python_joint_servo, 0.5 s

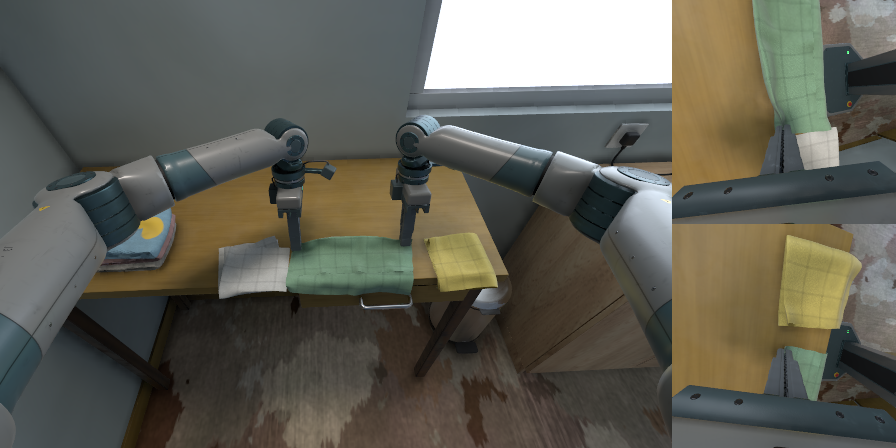R joints 70 30 -81 80 83 -94 -41, 621 -197 861, -23 -1 -97, -97 0 23, 2. L joints 71 17 -83 74 83 -94 -33, 621 67 862, -24 0 -97, -97 0 24, 2. Torso joints 767. Base. Head -3 49. Camera 135 -5 1489, 65 -3 -76, -5 -100 0
right.servo_j([1.217, 0.529, -1.418, 1.400, 1.446, -1.649, -0.711])
right.gripper.move(0.002)
left.servo_j([1.235, 0.288, -1.444, 1.289, 1.454, -1.642, -0.580])
left.gripper.move(0.002)
torso.move(0.767)
base.move(0.000, 0.000, 0.000)
head.move(-0.050, 0.851)

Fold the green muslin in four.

right.servo_j([1.268, 0.553, -1.415, 1.462, 1.420, -1.632, -0.676])
right.gripper.move(0.005)
left.servo_j([1.277, 0.318, -1.431, 1.381, 1.411, -1.631, -0.524])
left.gripper.move(0.005)
